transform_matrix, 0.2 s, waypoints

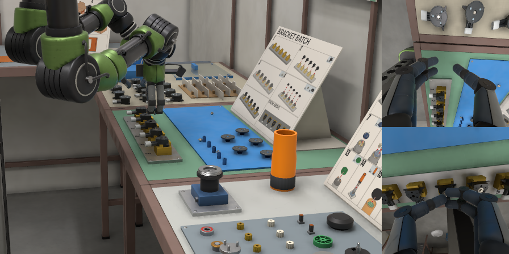R 327 99 869, -2 -1 -100, -1 -100 1, 0, tips 0 -7 129, 12 8 131, -12 5 130. L 331 400 889, 0 0 -100, 100 -4 0, 28, tips 0 23 145, 12 -22 147, -12 -22 147. Base. Camera 13 -1514 1311, 24 93 -28, 97 -25 2
right matrix: 1.000 -0.012 -0.016 0.327 -0.012 -1.000 -0.012 0.099 -0.015 0.012 -1.000 0.869; gripper: 0.000; thumb: 0.000 -0.007 0.129; index: 0.012 0.008 0.131; middle: -0.012 0.005 0.130
left matrix: 0.039 0.999 0.004 0.331 0.999 -0.039 -0.004 0.400 -0.004 0.004 -1.000 0.889; gripper: 0.028; thumb: 0.000 0.023 0.145; index: 0.012 -0.022 0.147; middle: -0.012 -0.022 0.147
base: 0.000 0.000 0.000

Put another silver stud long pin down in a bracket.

right matrix: 1.000 -0.006 -0.023 0.315 -0.006 -1.000 -0.012 0.098 -0.023 0.012 -1.000 0.858; thumb: 0.000 -0.004 0.128; index: 0.012 0.005 0.130
left matrix: 0.049 0.999 0.004 0.331 0.999 -0.049 -0.003 0.400 -0.003 0.004 -1.000 0.889; gripper: 0.027; thumb: 0.000 0.022 0.145; index: 0.012 -0.022 0.146; middle: -0.012 -0.021 0.146
